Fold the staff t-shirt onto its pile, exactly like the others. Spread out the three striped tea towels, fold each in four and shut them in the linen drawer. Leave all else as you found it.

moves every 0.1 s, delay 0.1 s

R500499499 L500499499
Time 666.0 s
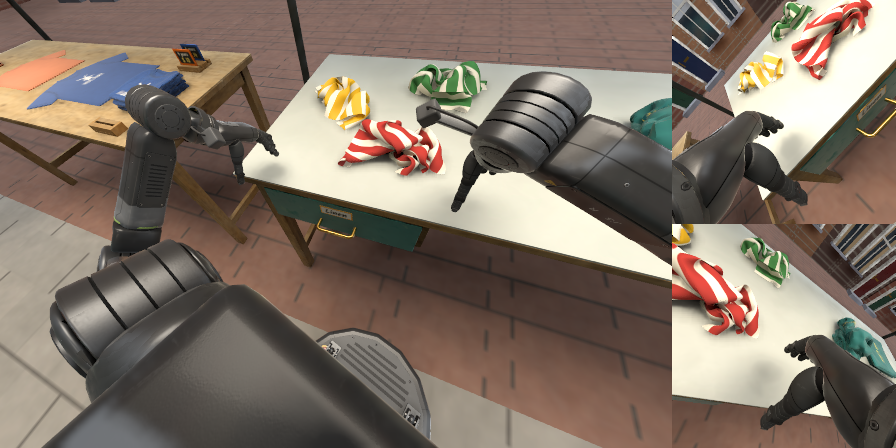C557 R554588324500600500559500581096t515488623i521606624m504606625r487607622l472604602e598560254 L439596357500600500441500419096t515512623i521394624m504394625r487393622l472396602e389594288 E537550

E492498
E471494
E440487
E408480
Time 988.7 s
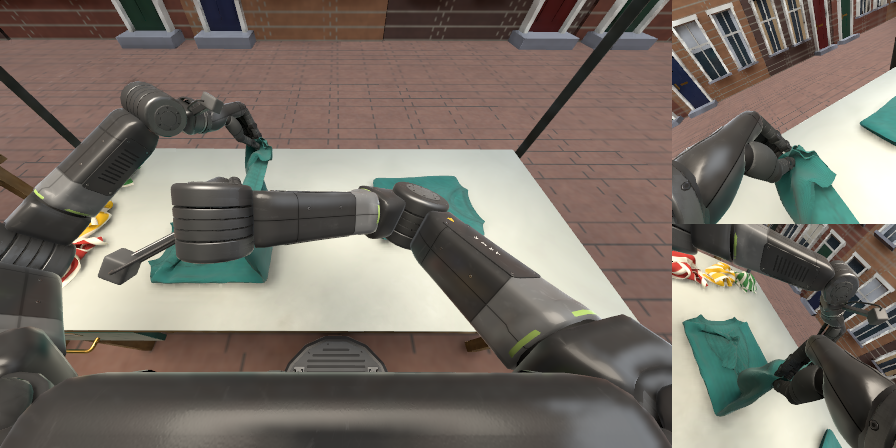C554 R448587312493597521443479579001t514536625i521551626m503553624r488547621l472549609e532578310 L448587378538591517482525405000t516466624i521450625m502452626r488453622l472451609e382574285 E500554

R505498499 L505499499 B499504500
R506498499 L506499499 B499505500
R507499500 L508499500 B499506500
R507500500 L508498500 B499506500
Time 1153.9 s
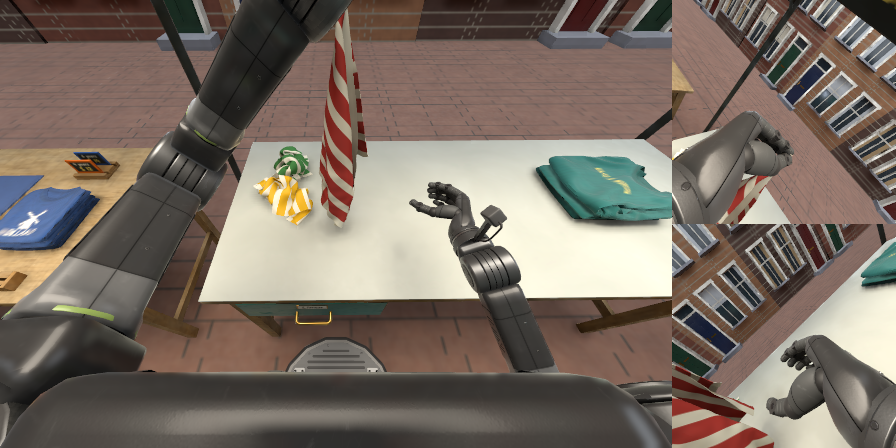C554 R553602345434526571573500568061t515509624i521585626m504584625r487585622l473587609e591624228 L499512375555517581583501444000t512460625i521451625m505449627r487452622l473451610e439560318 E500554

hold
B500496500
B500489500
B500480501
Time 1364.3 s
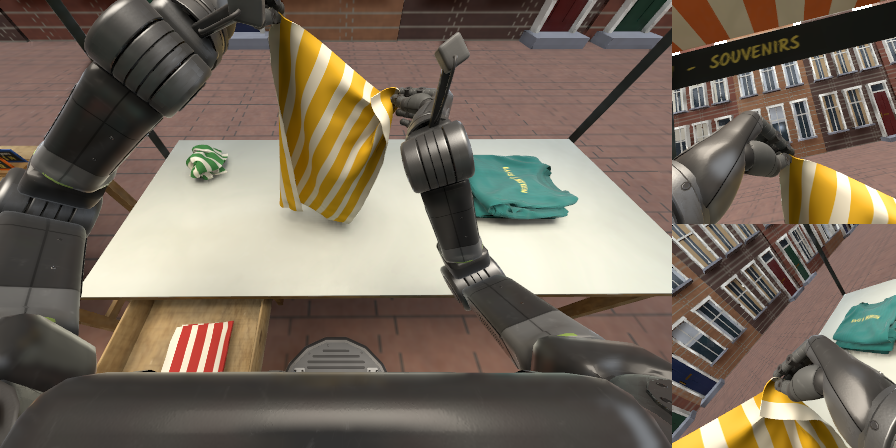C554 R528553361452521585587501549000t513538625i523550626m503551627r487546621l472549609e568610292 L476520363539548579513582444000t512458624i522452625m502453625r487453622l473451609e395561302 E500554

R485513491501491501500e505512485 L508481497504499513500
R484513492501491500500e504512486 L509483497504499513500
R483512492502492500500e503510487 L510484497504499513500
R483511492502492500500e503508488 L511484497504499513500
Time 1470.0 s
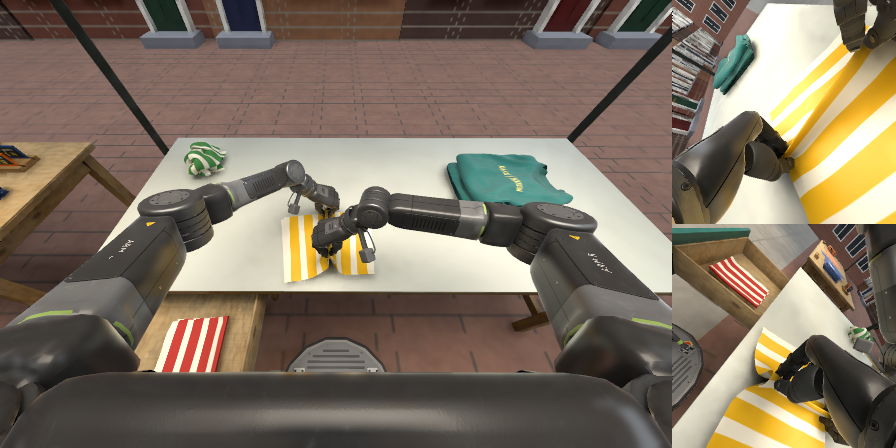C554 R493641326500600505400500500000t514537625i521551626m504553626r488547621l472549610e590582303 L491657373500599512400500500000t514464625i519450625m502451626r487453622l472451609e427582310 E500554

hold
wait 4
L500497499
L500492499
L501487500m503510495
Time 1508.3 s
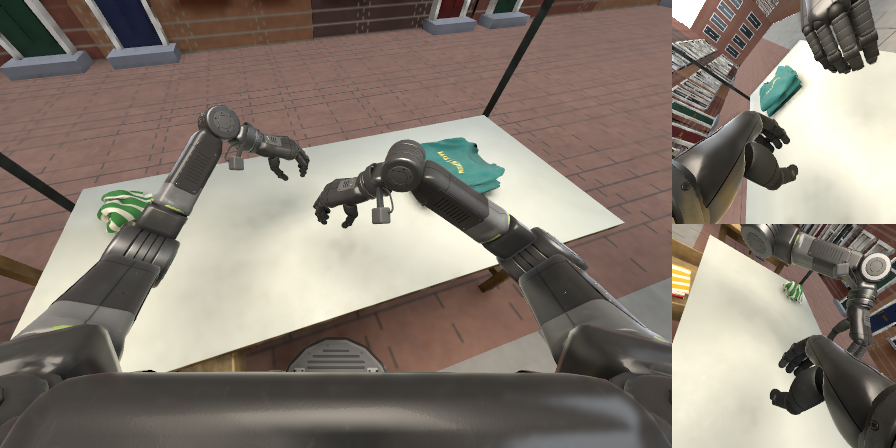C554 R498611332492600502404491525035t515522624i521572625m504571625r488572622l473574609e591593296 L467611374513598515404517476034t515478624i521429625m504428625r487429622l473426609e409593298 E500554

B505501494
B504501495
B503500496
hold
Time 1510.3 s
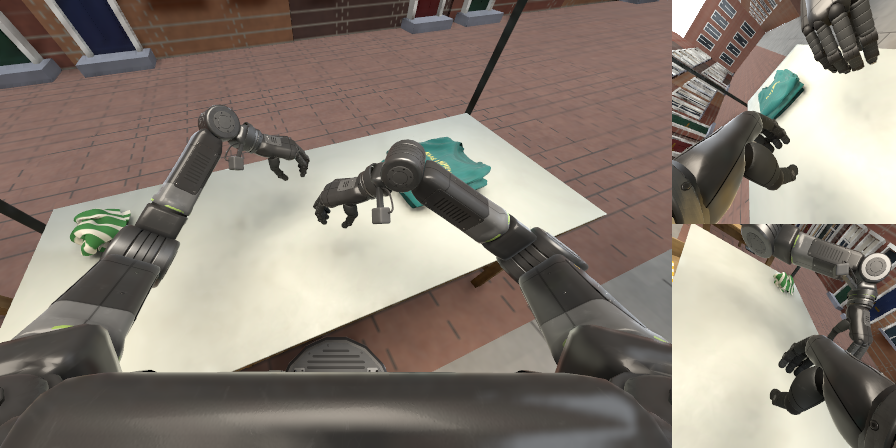C554 R498611332492600502404491525035t515522624i521572625m504571625r488572622l473574609e591593296 L467611374513598515404517476034t515478624i521429625m504428625r487429622l473426609e409593298 E500554

B502501498
hold
hold
R501498499499503502500 L492499496501497499500t500501500i500499500m500499500r500498500l500499500
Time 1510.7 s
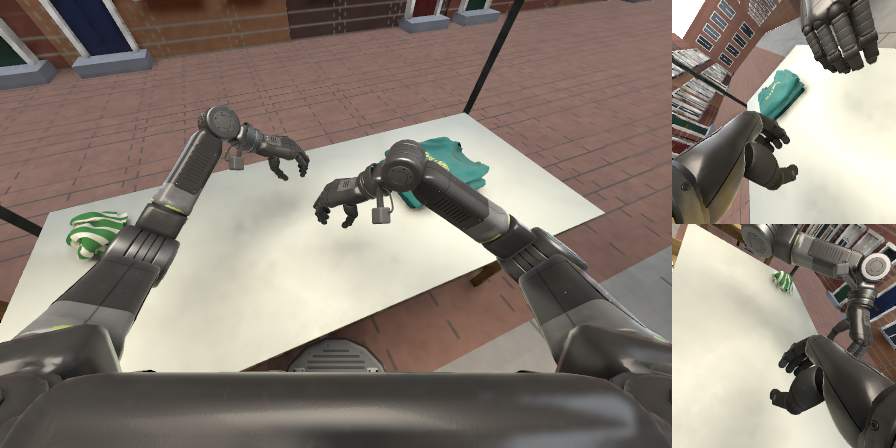C554 R498611332491600502404491525035t515522624i521572625m504571625r488572622l473574609e590593296 L467611374513598514404517476034t515478624i521429625m504428625r487429622l473426609e409593297 E500554

R503497500499507505500 L483499493501493499500t500507500i500493500m500493500r500493500l500493500
R505496501498511507500 L474499490502489499500
R506495502497513509500 L469499489502486498500
R506495502497514510500 L466499488502485497500
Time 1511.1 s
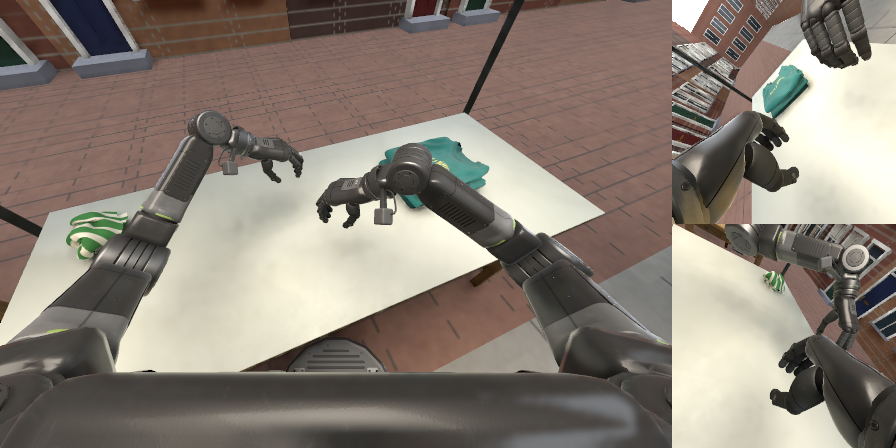C554 R499611332486599501407486534035t515522624i521572625m504571625r488572622l473574609e593595293 L462611372513598517407518467045t515483624i521423625m504423625r487423622l473420609e403595292 E500554

R507495503497514510500 L466500488503485497500
R507495503497514510500 L466500488503485498500
R506495503497514510500 L467500489502485498500
R506495503497515510500 L466500489502485498500
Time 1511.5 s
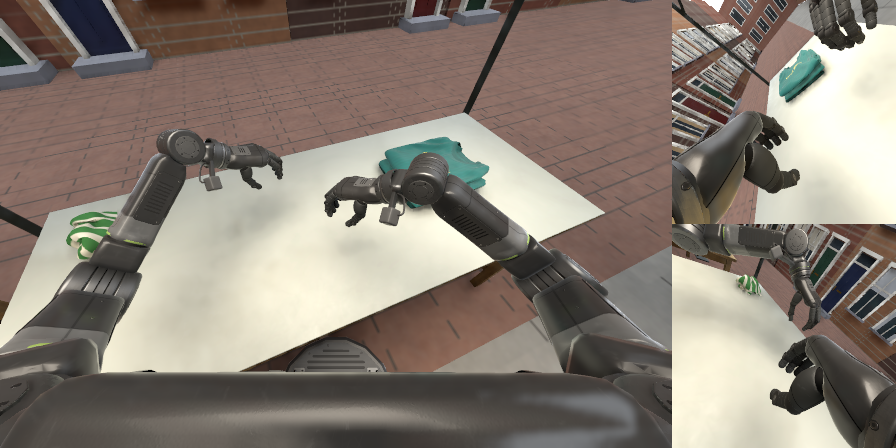C554 R501609334470595501420474554035t515522624i521572625m504571625r488572622l473574609e598599285 L446612368511596524418523447048t515485624i521422625m504422625r487422622l473419609e391599278 E500554

R506495504497515510500 L465500488503486498500
R506495504497514509500 L465500488503486498500
R506495504497514509500 L466501489502485498500
R506496503497514510500 L466501489502485497500
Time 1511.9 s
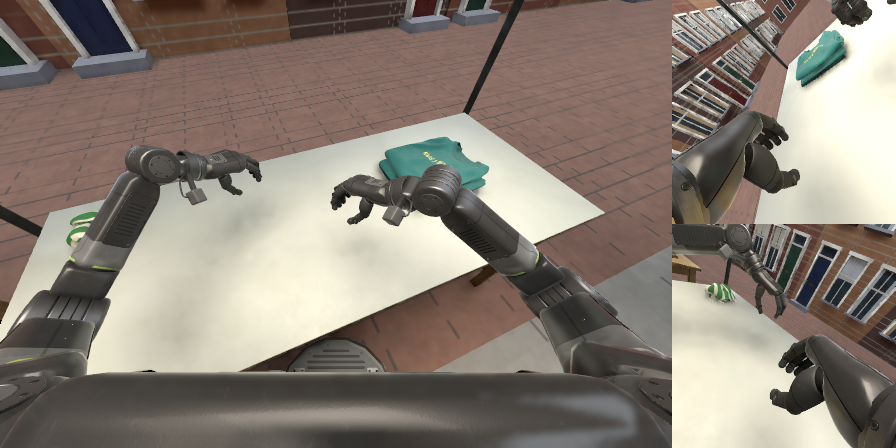C554 R503607336459591503434468568035t515522624i521572625m504571625r488572622l473574609e600602280 L434612364509595529430527434048t515485624i521422625m504421625r487422622l473419609e385599268 E500554

R506496504497515510500 L466501489503485497500
R507495504497515510500 L465501489503485498500
R506495504497514510500 L465501489502485498500
R506496504497514510500 L466501489502485498500
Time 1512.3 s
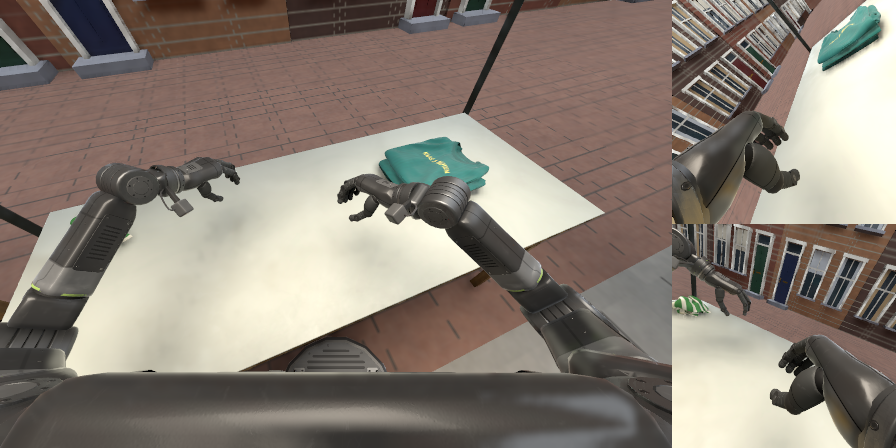C554 R506605339447584510458463583035t515522624i521572625m504571625r488572622l473574609e600609272 L419613360505594535448532421048t515485624i521422625m504421625r487422622l473419609e378598253 E500554

R505496504497514510500 L466501489502486498500e496502475
R505496504497515509500 L465501489502486498500
R506495504498515509500 L465502490502486498500
R506496504497515510500 L465503490502487499500
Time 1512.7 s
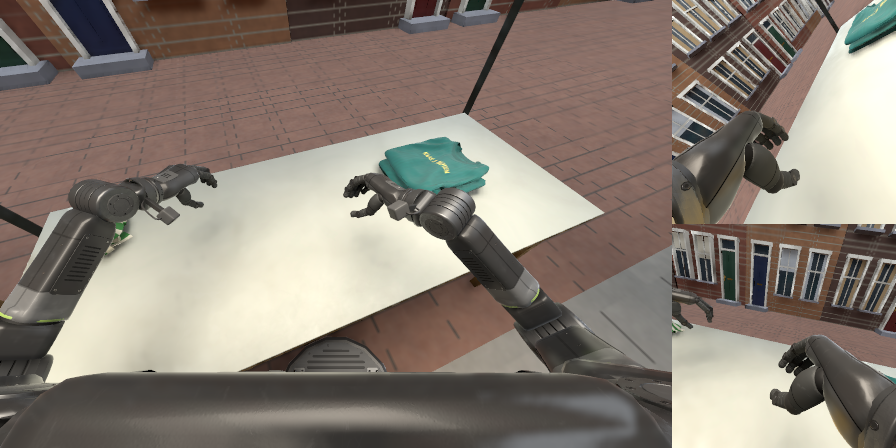C554 R508604341439578517477463590035t515522624i521572625m504571625r488572622l473574609e597613267 L407613356502593538464536414048t515485624i521422625m504421625r487422622l473419609e377599246 E500554

R505496505497514510500 L465504490502488499500
R504496505497514510500 L464504490502488498500
R505496506497514510500 L464505490502487498500
R505496506497515510500 L465507490502487498500
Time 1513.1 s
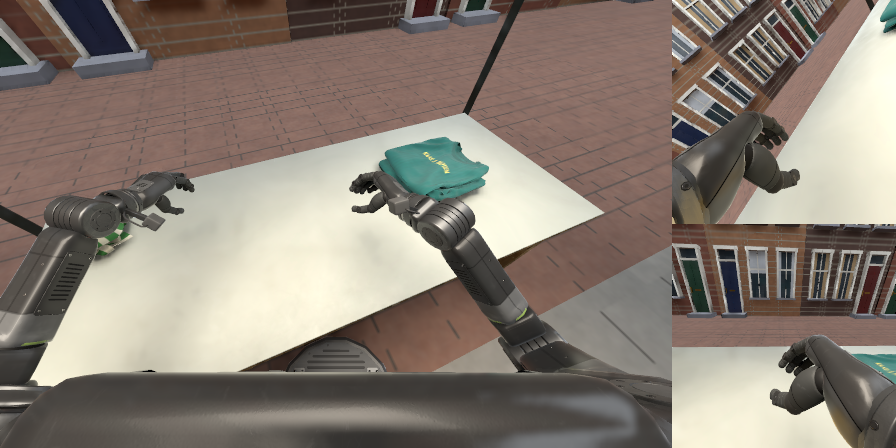C554 R511602344432568528504466594035t515522624i521572625m504571625r488572622l473574609e588622260 L390615352497591540483539410048t515485624i521422625m504421625r487422622l473419609e377600236 E500554

R505496506497515509500 L465508490502488499500
R505496507497514509500 L464509491502488499500
R504496508497514510500 L464509491502487498500
R504496508497515510500 L464510491502487498500
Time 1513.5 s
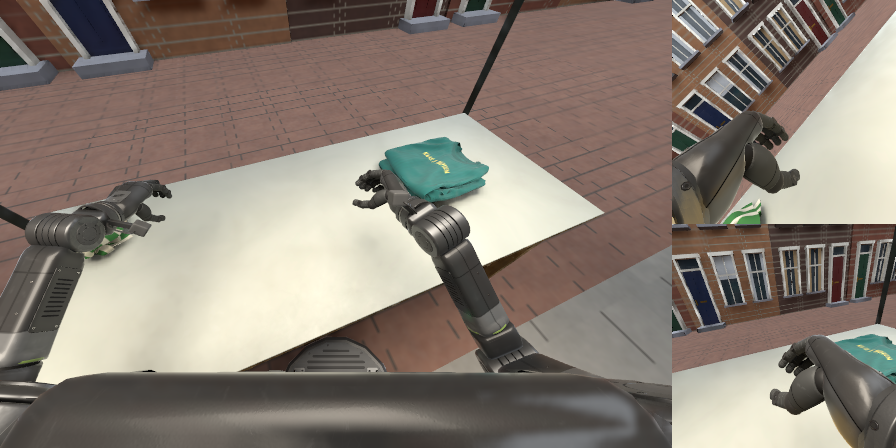C554 R513601347430561537524471593035t515522624i521572625m504571625r488572622l473574609e580626256 L378618349492590542497542409048t515485624i521422625m504421625r487422622l473419609e380603231 E500554

R504497507497515510500 L464511491502488499500
R504496508497514510500e477506498 L464511491502488499500
R504496509497514510500e485502503 L463511491502488498500
R504496509497515509500e487501506 L463512491502487498500
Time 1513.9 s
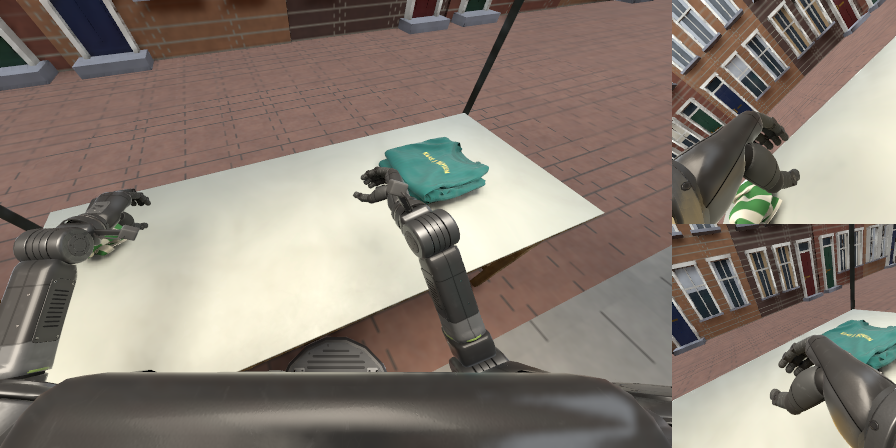C554 R515599351431553549546481587035t515522624i521572625m504571625r488572622l473574609e569630254 L363622346487589543514544412048t515485624i521422625m504421625r487422622l473419609e383606228 E500554

R503496509497515509500e487500507 L464512491502487498500
R503496509497514510500e487499509 L464513492502488499500
R503495509497514510500e488499510 L464513492502488499500
R502497508497512508500e490498509 L470511493501490499500
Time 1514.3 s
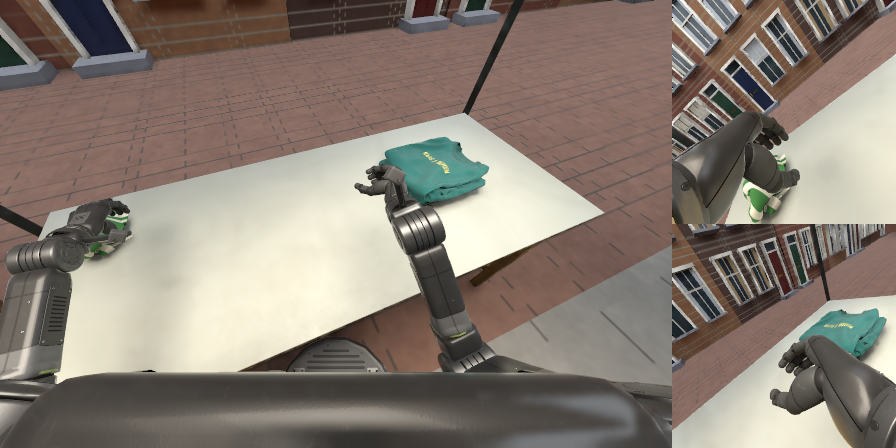C554 R517597355435546561565492576035t515522624i521572625m504571625r488572622l473574609e564630256 L348627342482589543530546417048t515485624i521422625m504421625r487422622l473419609e386610228 E500554

R501497506498509506500e493498508 L478507495501493499500
L488503497501496500500
R500499501
hold
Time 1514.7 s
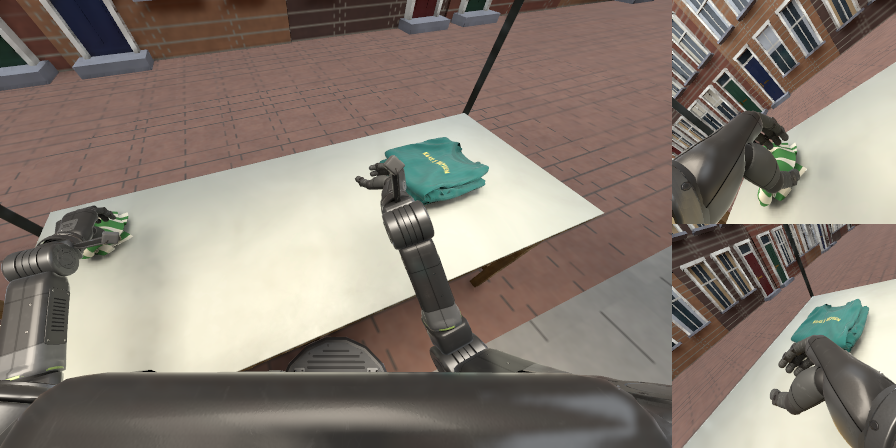C554 R518597358439542567574500567035t515522624i521572625m504571625r488572622l473574609e561629259 L339631340479588542539547421048t515485624i521422625m504421625r487422622l473419609e388611230 E500554

hold
hold
L498501504497501500500t500496500i500501500r500501500l500502500
L495502509494502500500t500492500i500504500m500502500
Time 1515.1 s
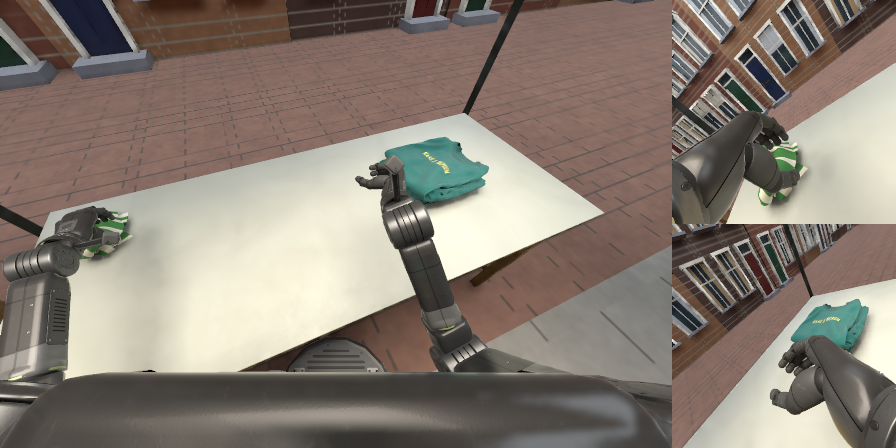C554 R518596358439542567574500567035t515522624i521572625m504571625r488572622l473574609e561629260 L339631341479589541539546420047t515484624i521422625m504421625r487422622l473420609e388611230 E500554

L492503513491503501500t500497500i500501500m500501500
L491505515490504502500t500502500i500501500m500502500
L491507515489505502500
L491508514488505502500
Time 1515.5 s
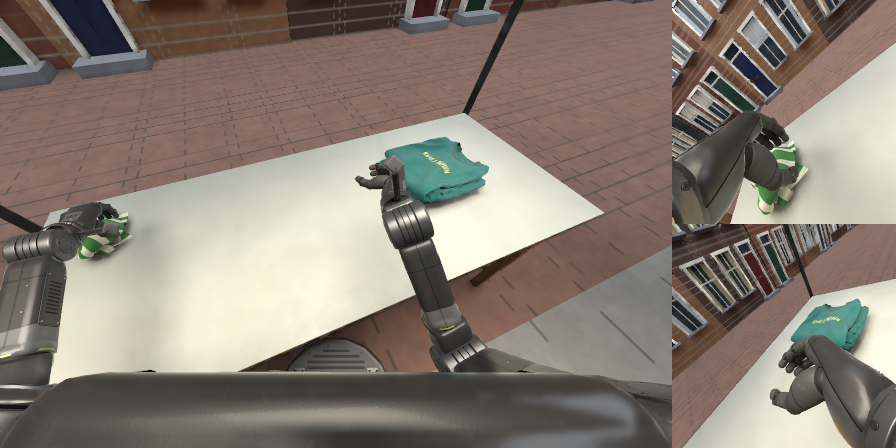C554 R518596358439543567574500567035t515522624i521572625m504571625r488572622l473574609e561629259 L336633345479593531535537414043t515481624i521424625m504423625r487422622l473421609e383607236 E500554

L491508512488504502500
L491508510489504502500
L492509509489505501500
L492511508489505502500
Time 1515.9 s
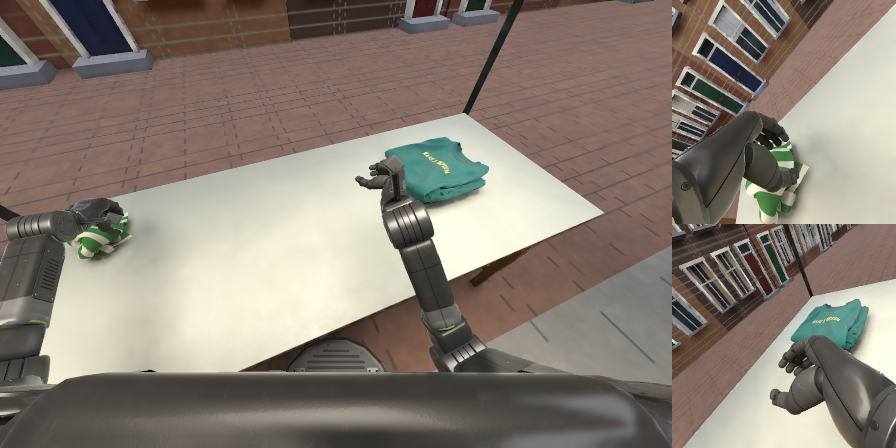C554 R518596358439543567574500567035t515522624i521572625m504571625r488572622l473574609e561629259 L332638350478596515527521406044t515483624i521424625m504424625r487423622l473421609e377598248 E500554

L492513507489505502500
L493514506489504502500
L494511504491503502500
L496508502493503501500
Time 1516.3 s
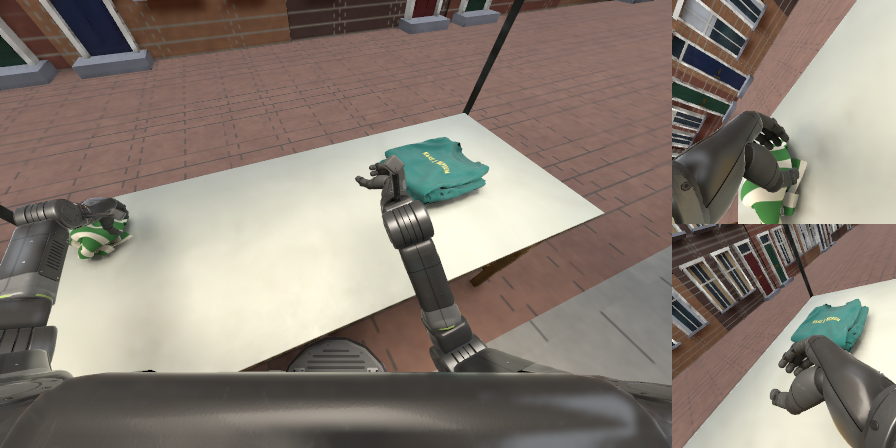C554 R518596358439543567574500567035t515522624i521572625m504571625r488572622l473574609e561629259 L329644352476597502521507403044t515483624i521424625m504424625r487423622l473421609e377595257 E500554

L498504500
hold
L500500499
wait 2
L500502500499500500500t500501500i500499500m500499500l500499500
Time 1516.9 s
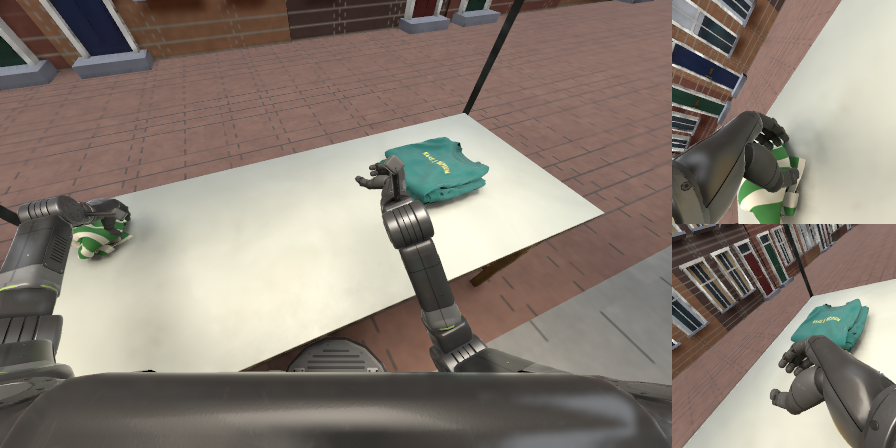C554 R518596358439543567574500567035t515522624i521572625m504571625r488572622l473574609e561629259 L329645352476597499520504402044t515483624i521424625m504424625r487423622l473421609e378595260 E500554

L500505500499499501500
L500508499
L500509499500499501500
L500509499499499501500
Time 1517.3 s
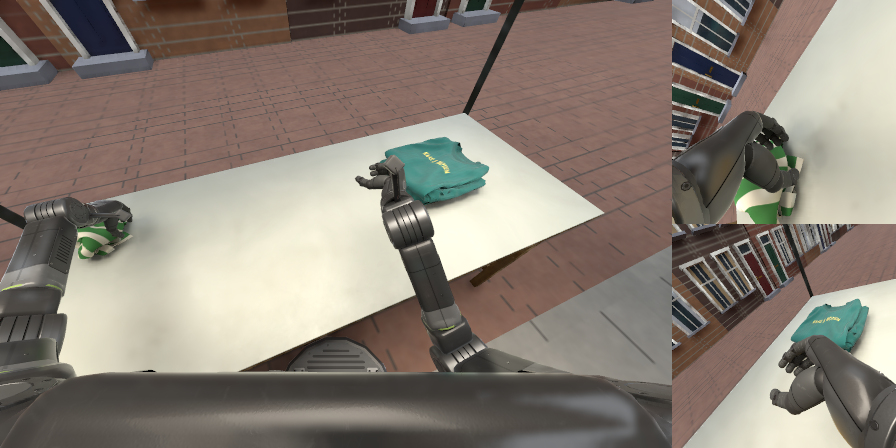C554 R518596358439543567574500567035t515522624i521572625m504571625r488572622l473574609e561629259 L329647352475597498521503402046t515483624i521423625m504423625r487423622l473420609e378595260 E500554

L500509500499498501500
L499509499499498501500
L499509499499499501500
L499509499
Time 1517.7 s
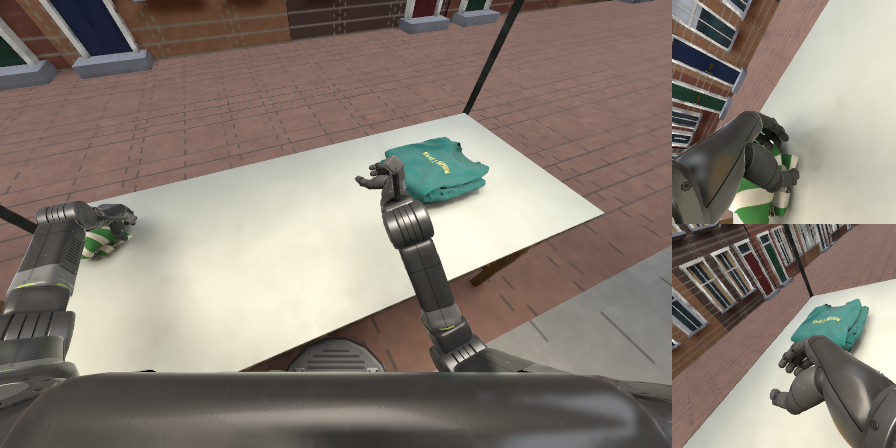C554 R518596358439543567574500567035t515522624i521572625m504571625r488572622l473574609e561629259 L328652352473596495523502403046t515483624i521423625m504423625r487423622l473420609e380597262 E500554

L498509499500499501500
L496509498
L494508498
L493506498
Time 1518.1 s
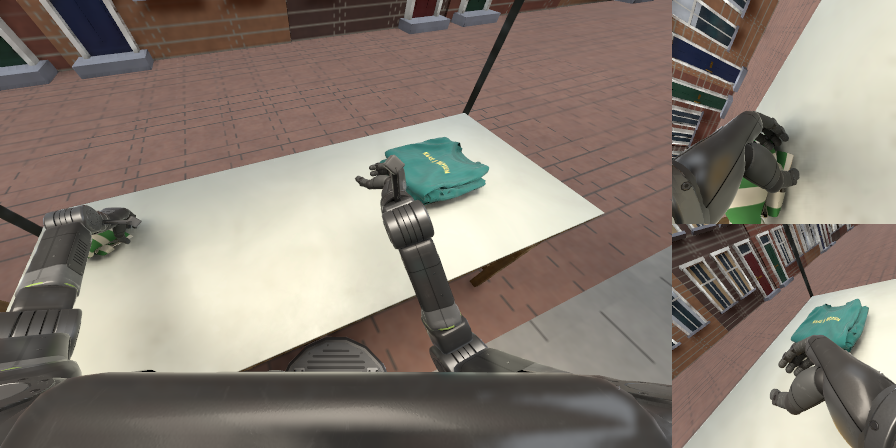C554 R518596358439543567574500567035t515522624i521572625m504571625r488572622l473574609e561629259 L327655352473596495524502403046t515483624i521423625m504423625r487423622l473420609e381597263 E500554

L493505497
L494504497
L495502498
L497500498
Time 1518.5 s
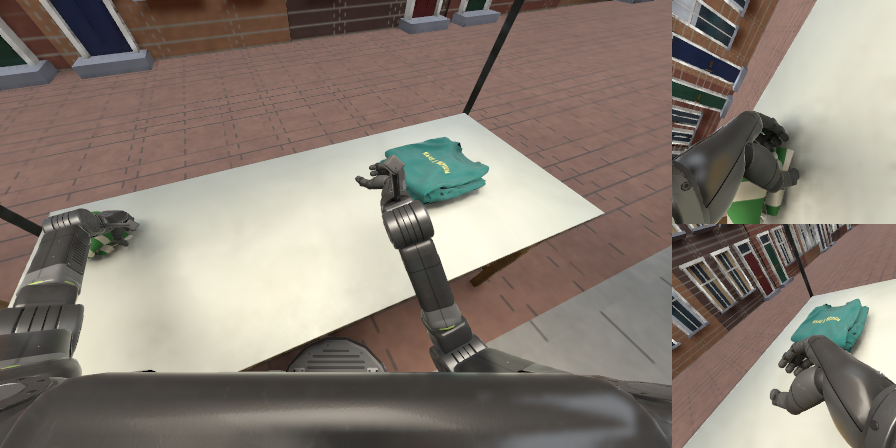C554 R518596358439543567574500567035t515522624i521572625m504571625r488572622l473574609e561629259 L324658351473596495524502403046t515483624i521423625m504423625r487423622l473420609e381597265 E500554

hold
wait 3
Lt500497500i500503500m500502500r500504500l500502500
Lt500495500i500505500m500505500r500506500l500504500
Li500505500r500506499
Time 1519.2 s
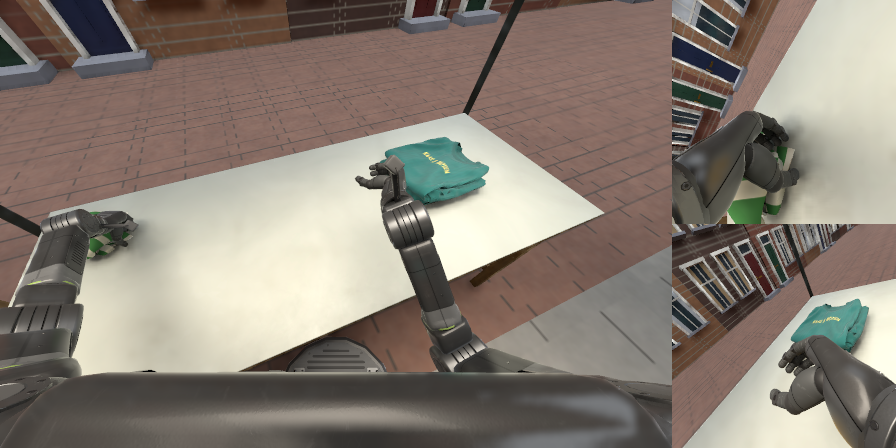C554 R518596358439543567574500567035t515522624i521572625m504571625r488572622l473574609e561629259 L324658351473596495524502403043t515482624i521424625m504424625r487425622l473421609e381597265 E500554

Lt500496500i500505500m500505500r500506499l499504500
Lt500496500i500505500m500505500r500506500l499504500
Lt500496500i500505500m500505500l500504500
Lt500496500i500506500m500505500r500505500l500505500
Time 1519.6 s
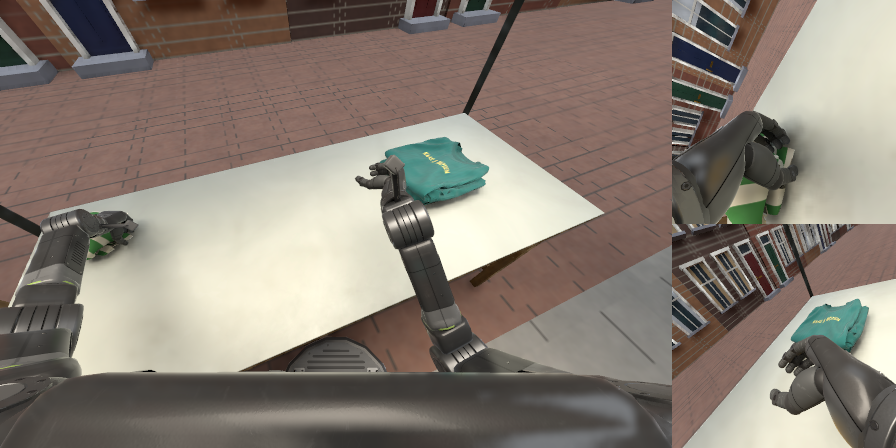C554 R518596358439543567574500567035t515522624i521572625m504571625r488572622l473574609e561629259 L324658351473596495524502403033t515478624i521430626m504430625r487431621l472426609e381597265 E500554

Lt500496500i500506500m500505500r500505500l500505500
Lt500496500i500506500m500505500r500505500l500505500
Lt500496500i500506500m500505500r500505500l500505500
Lt500495500i500506500m500505500r500505500l500505500
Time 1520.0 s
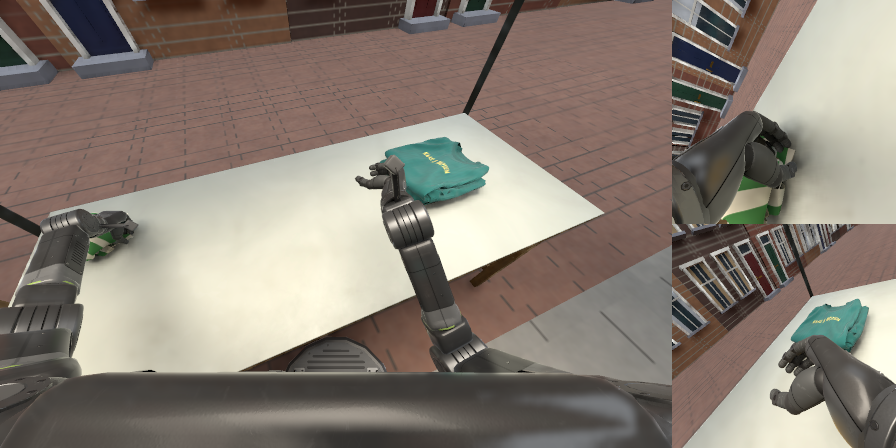C554 R518596358439543567574500567035t515522624i521572625m504571625r488572622l473574609e561629259 L324658351473596495524502403022t515473624i521437626m504436625r487438622l472432609e381597265 E500554

Lt500495500i500506500m500505500r500505500l500506500
Lt500495500i500507500m500505500r500505500l500506500
Lt500495500i500507499m500505500r500506500l500506500
Lt500495500i500507499m500505500r500506500l500506500
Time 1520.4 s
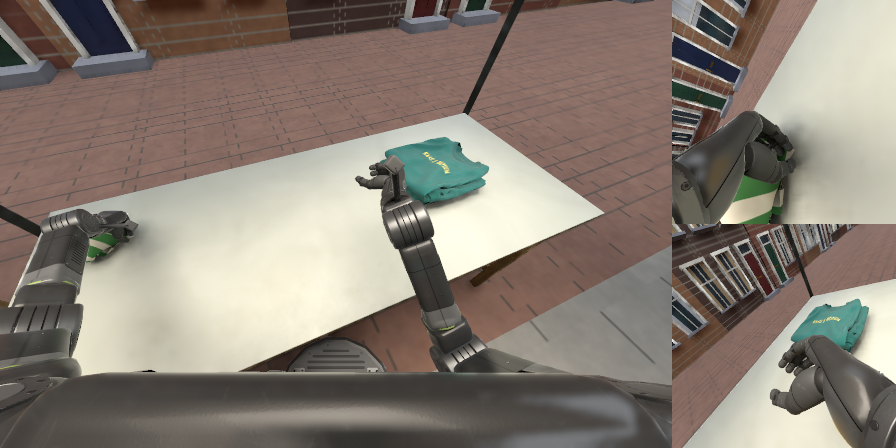C554 R518596358439543567574500567035t515522624i521572625m504571625r488572622l473574609e561629259 L324657351473596495524502403008t515467624i521445626m504443625r487445622l472440609e381597265 E500554

Lt500495500i500506499m500505500r500506500l500506500
Lt500495500i500505499m500505500r500506500l500506500
Lt500495500m500505500l500506500
Lt500494500m500505500
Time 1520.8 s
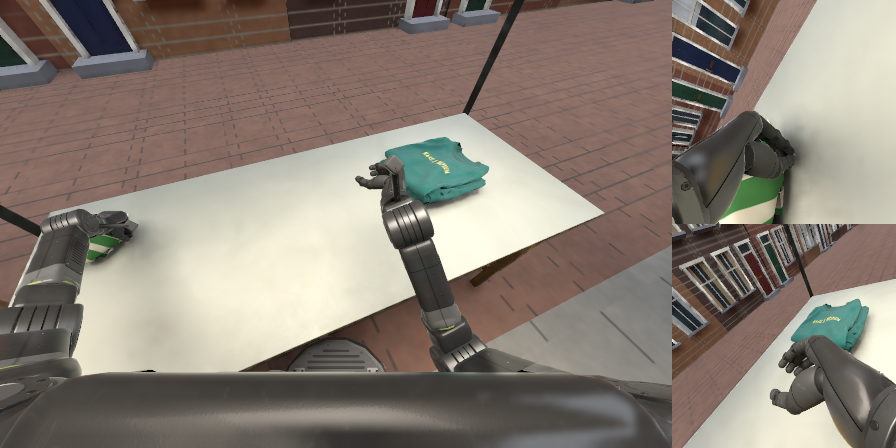C554 R518596358439543567574500567035t515522624i521572625m504571625r488572622l473574609e561629259 L324658351473596495524502403000t515462625i521451625m504449626r487452622l472447610e381597265 E500554

Lt500493499
Lt500492499
Lt500490497i499503499m500503498
Lt502479491i498510496m501507496
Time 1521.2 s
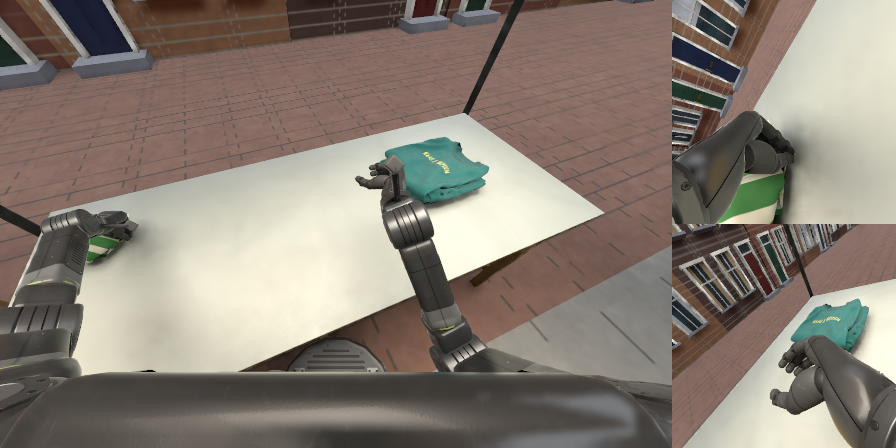C554 R518596358439543567574500567035t515522624i521572625m504571625r488572622l473574609e561629259 L324658351473596495524502403000t515459626i521451625m504451626r487453622l472450610e381597265 E500554

Lt504471486i498516493m501509495
Lt504477490i499514494m501506497
Lt504478490
Lt503478490i498514494
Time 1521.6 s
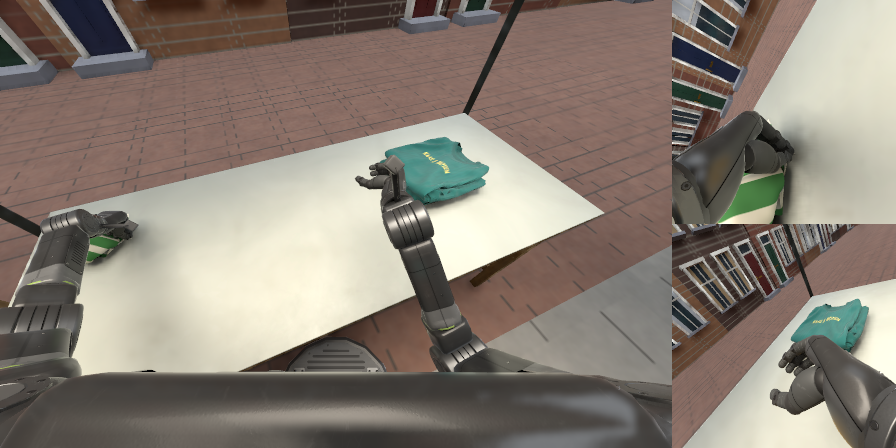C554 R518596358439543567574500567035t515522624i521572625m504571625r488572622l473574609e561629259 L324658351473596495524502403000t515455624i524451625m505453625r487453622l472450610e381597265 E500554

Lt502480491i495512495
Lt502487495i497509497m499504498
hold
Li500512496
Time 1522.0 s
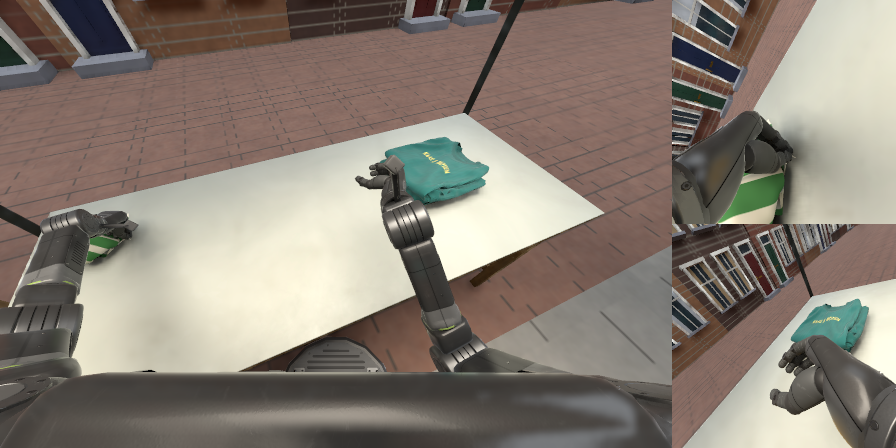C554 R518596358439543567574500567035t515522624i521572625m504571625r488572622l473574609e561629259 L324658351473596495524502403000t514455624i521449626m504453626r487453622l472451610e381597265 E500554

Lt503485494m501505498
L502498500t503486495m501504498
L506497501
L511494501
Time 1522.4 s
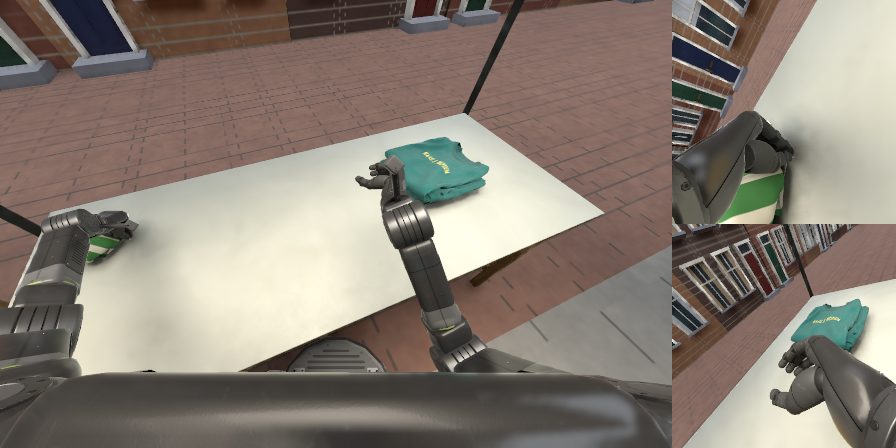C554 R518596358439543567574500567035t515522624i521572625m504571625r488572622l473574609e561629259 L325657351473596495524502403000t514455624i520449626m504453626r487453622l472451610e381597264 E500554

L514492501
L515489501t503483493i499513495m501505497
L515488500t503479491i499515494m501506496
L514487500t504477489i499517493m501507496
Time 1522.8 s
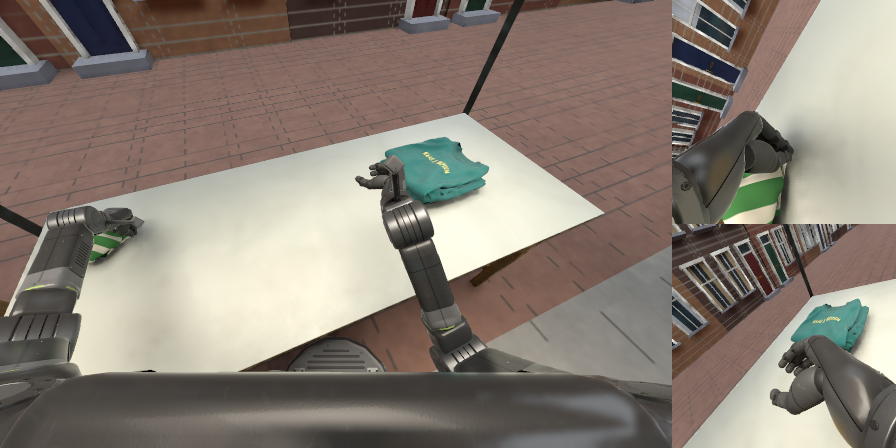C554 R518596358439543567574500567035t515522624i521572625m504571625r488572622l473574609e561629259 L331654352472596495524502403000t514455624i520449626m505453626r487453622l472451610e381598260 E500554

L513487499t501502500i501501499m499496499r500496500l500498500
L513485500m499496500l500497500
L512484499t501500500i500502499m499497500
L510485499t501491497i499505498m500501500
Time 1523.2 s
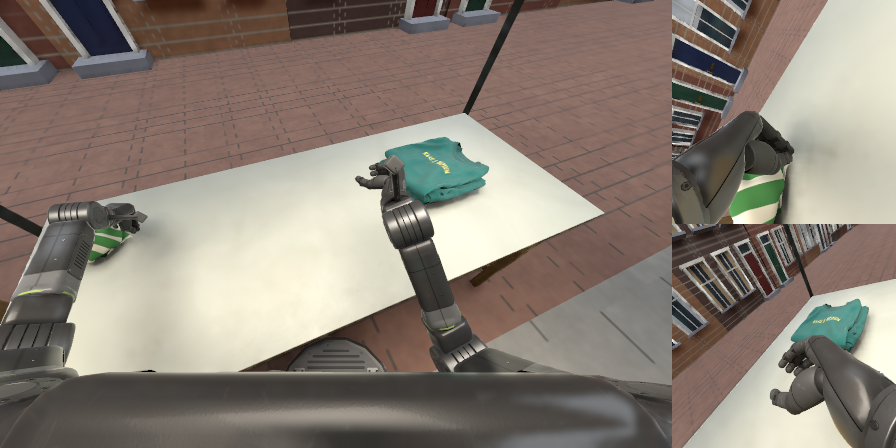C554 R518596358439543567574500567035t515522624i521572625m504571625r488572622l473574609e561629259 L336649352473596495524502403000t514458624i521450625m504450625r487450622l472448610e380598258 E500554

L508488498t501494498i500501499m500501499
L505492499t501498499i500499500m499500500
L502495499i501498500m500499500
Lm501500500
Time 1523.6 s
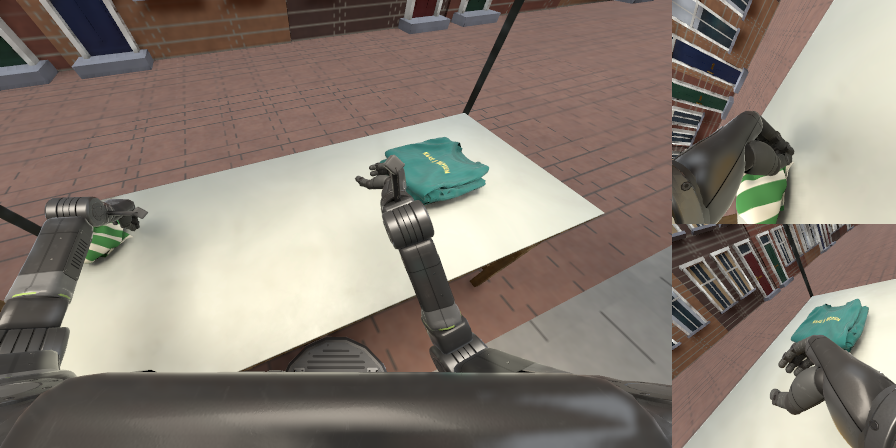C554 R518596358439543567574500567035t515522624i521572625m504571625r488572622l473574609e561629259 L338645352473596495524502403000t513459624i521451625m503450625r487450622l472448610e379598256 E500554

Lm501500500
L500499499m500501500
hold
Lt501498499
hold
hold
Lt501497499
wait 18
Lt500498499
hold
Li501497500
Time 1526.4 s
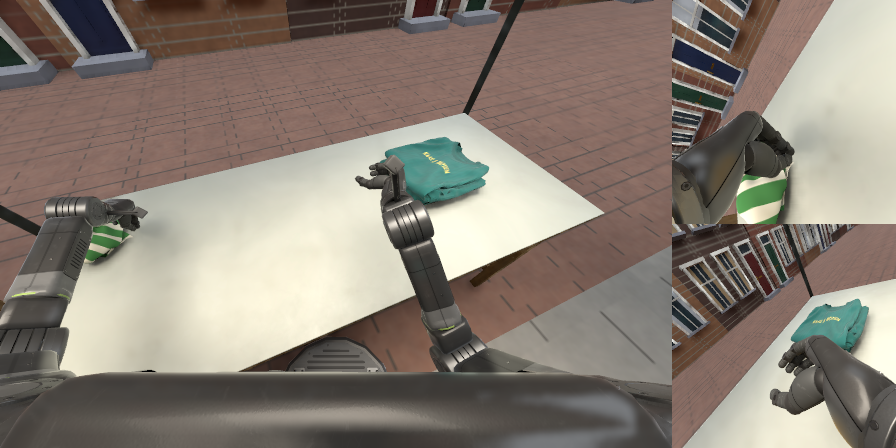C554 R518596358439543567574500567035t515522624i521572625m504571625r488572622l473574609e561629259 L339645352473596495524502403000t513459624i522451625m504450625r487450622l472448610e379598256 E500554

Li501494502r500499500l500499500
L499500500500500501500t500505501i502489503m500493501r500492501l499493501
L498501500500500502500t500520501i501477502m499476503r499479501l498481501
L498502501500501503500t500530500i501472499m500468501r500477500l500472500
L497502501500501504500i500479499m500478499r501478499
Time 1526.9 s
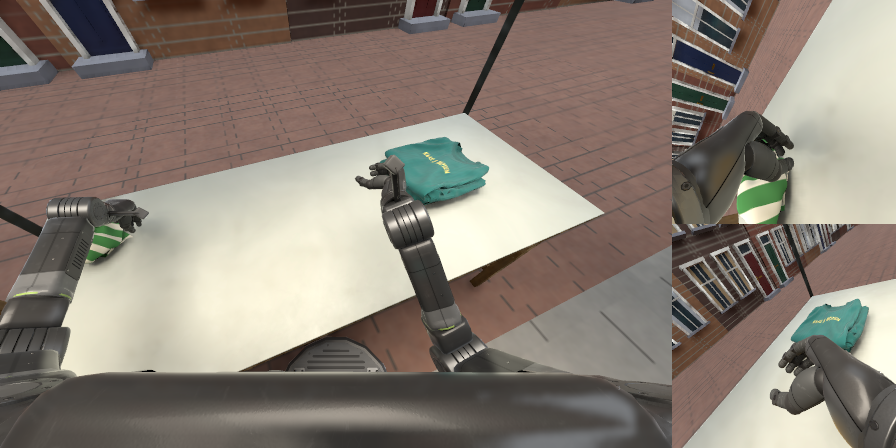C554 R518596358439543567574500567035t515522624i521572625m504571625r488572622l473574609e561629259 L338646352471596495524502403021t513470625i523435628m503435628r487436623l471434611e379598256 E500554

L497503501499500504500t501513499i499487498m501490497
L497504500499500504500i498496499r500493499l501496499
L497504500500500504500
L497504500500500505500t501500500
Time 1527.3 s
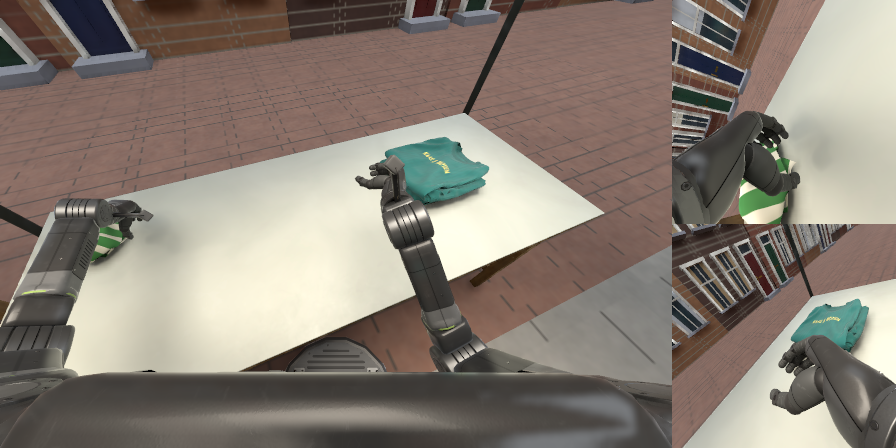C554 R518596358439543567574500567035t515522624i521572625m504571625r488572622l473574609e561629259 L336647352465593494523503403056t514489624i522418626m504419625r487418622l473417610e380599257 E500554

L497504501499500505500
L497504501499500504500t501499501i499501500
L497504501500500504500
L497504500500500504500
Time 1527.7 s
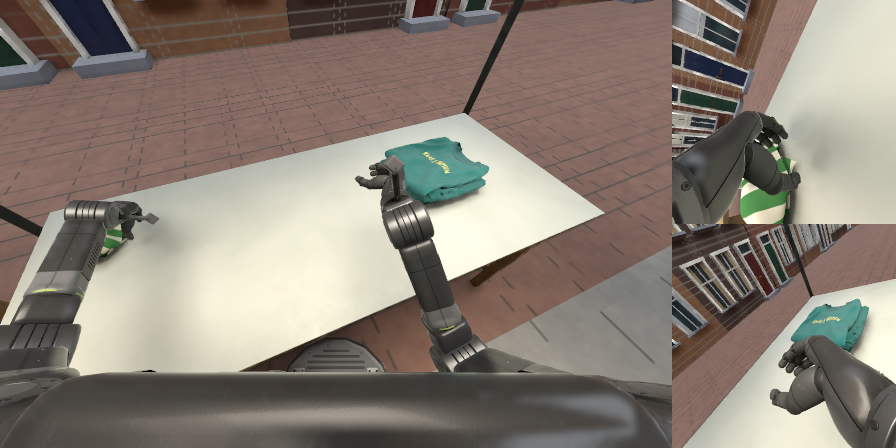C554 R518596358439543567574500567035t515522624i521572625m504571625r488572622l473574609e561629259 L335649353460591493523503403055t515488624i521418626m504419625r487418621l473417609e381600258 E500554

L497504500499501504500
L497504501499501504500
L498504501500500505500
L498504501500500505500
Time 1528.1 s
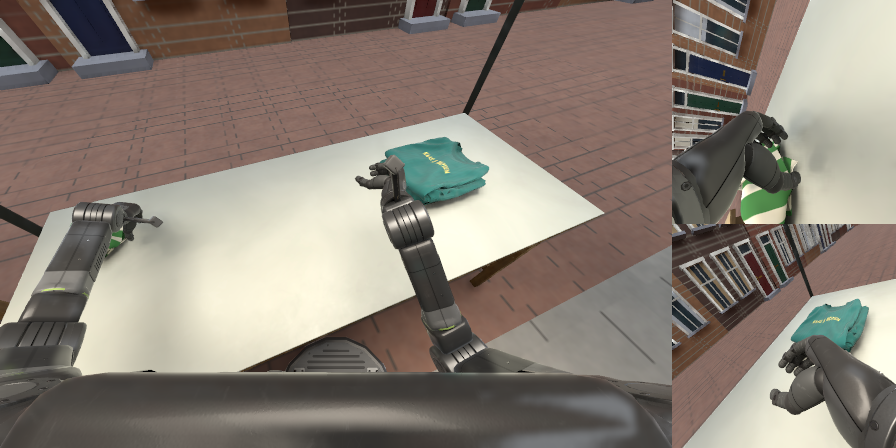C554 R518596358439543567574500567035t515522624i521572625m504571625r488572622l473574609e561629259 L333651354454588493522504403054t515488625i521419626m504419625r487418621l473417609e382601259 E500554

L498503500
L498501500500500502500
hold
L499500499500500501500
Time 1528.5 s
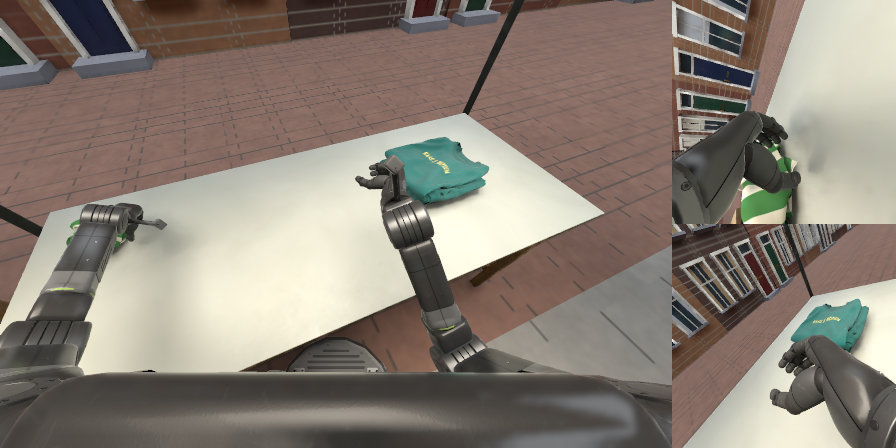C554 R518596358439543567574500567035t515522624i521572625m504571625r488572622l473574609e561629259 L333652354451587492522504403054t515488625i521419626m504419625r487418621l473417609e383601260 E500554

hold
hold
hold
L499501499
L497503499
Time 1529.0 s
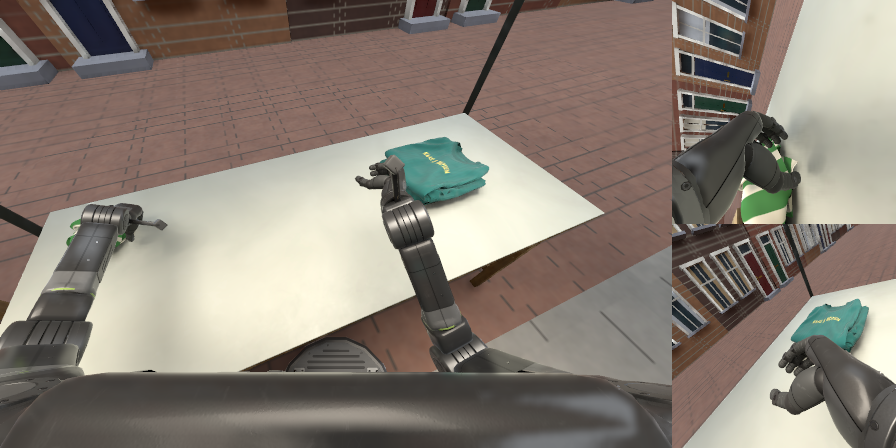C554 R518596358439543567574500567035t515522624i521572625m504571625r488572622l473574609e561629259 L332652354450586492522504402054t515488625i521419626m504419625r487418621l473417609e383601260 E500554

L495505499
L493507499
L492506498
L492505498
